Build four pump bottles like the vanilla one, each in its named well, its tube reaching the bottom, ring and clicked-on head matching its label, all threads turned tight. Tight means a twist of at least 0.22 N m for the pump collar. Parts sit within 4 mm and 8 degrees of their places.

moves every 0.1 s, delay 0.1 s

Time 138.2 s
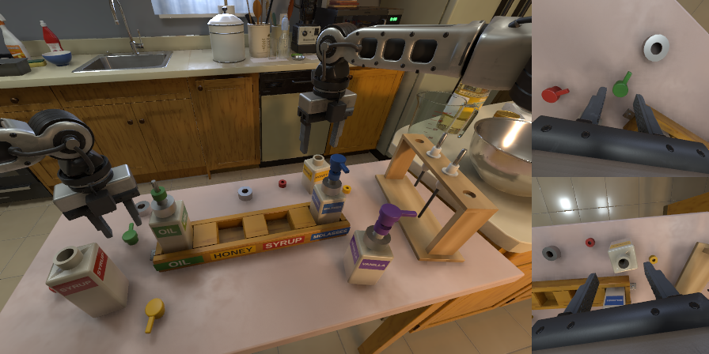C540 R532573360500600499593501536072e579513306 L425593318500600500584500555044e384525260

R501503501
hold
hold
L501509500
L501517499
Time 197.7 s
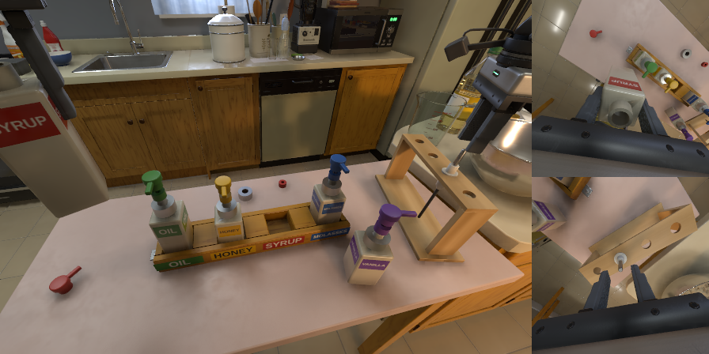C540 R589551331500600500534500594034e619522270 L446521295500600500579500561052e393489252

L552498525501472500500e545483524
L552503525501472500500e546487522
L551507524501472500500e548491521
L551511524501472500500e549496520
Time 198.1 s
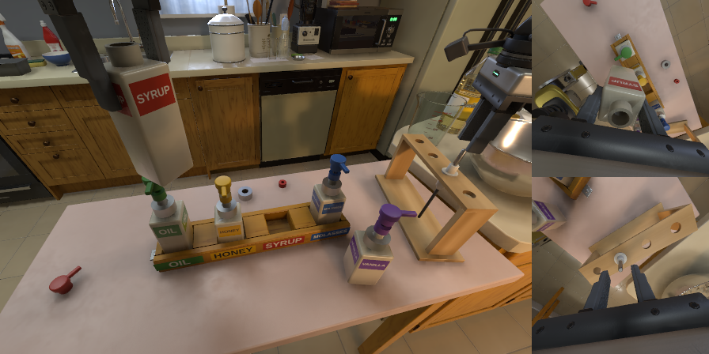C540 R589551331500600500534500594034e619522270 L469520306499600500548501588052e413481263

L550515524500473499500e549501519
L549520524500474499500
L546525522501474500500
L541532520501477500500
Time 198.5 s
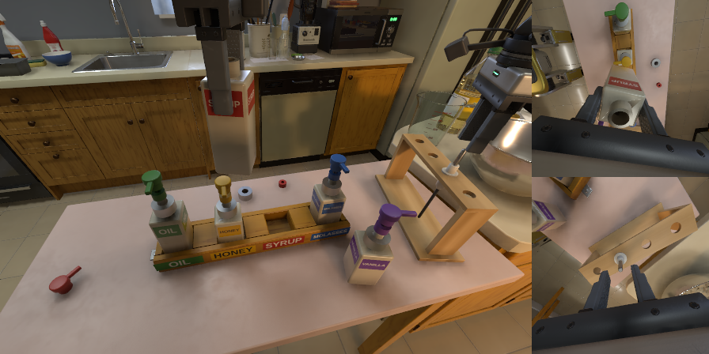C540 R589551331500600500534500594034e619522270 L491527316500600499509501600052e435481271

L535539517500481500500
L522548512500488499500
L510553506501494500500
L502554502
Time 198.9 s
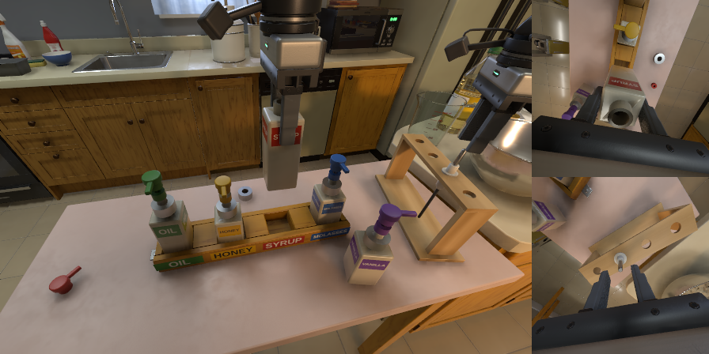C540 R589551331500600500534500594034e619522270 L506543323500600500481500598052e449489277

L500550500
L499538500
L499524499
L500511499
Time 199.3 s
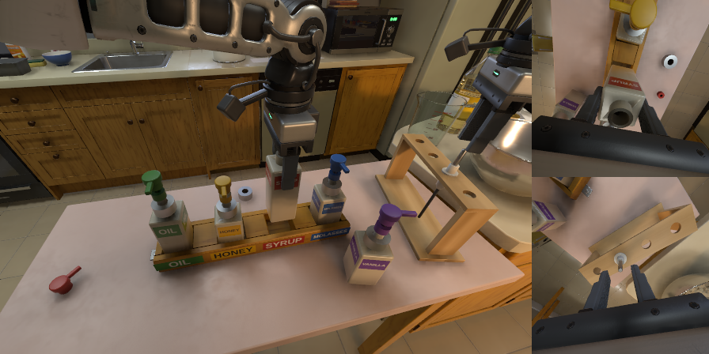C540 R589551331500600500534500594034e619522270 L506564323499600500480500598052e448496282

hold
hold
hold
R500507500 L499505500500499500500
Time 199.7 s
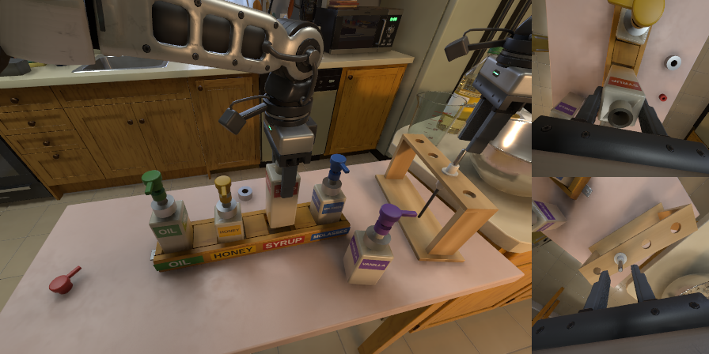C540 R589551331500600500534500594034e619522270 L506567323500600500480500598052e448497283

R500514500 L498512500
R500523500 L499517500
R500527500 L500517500
R500524500 L500516499
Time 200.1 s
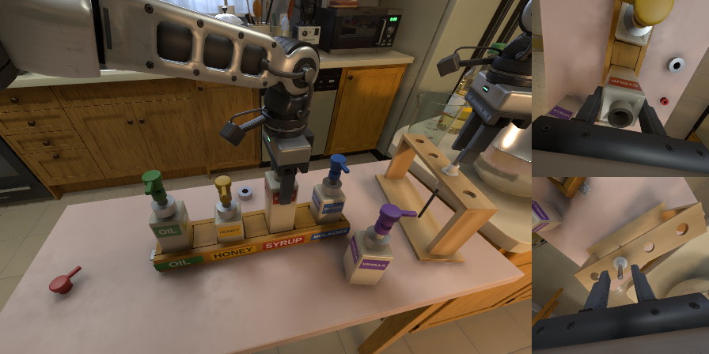C540 R589558331500600500534500594034e620523269 L506573323500600500479500598052e448499284

R500517500 L500513500
R500510499 L500507500
R500505500500500500478 L500502500
R500501500
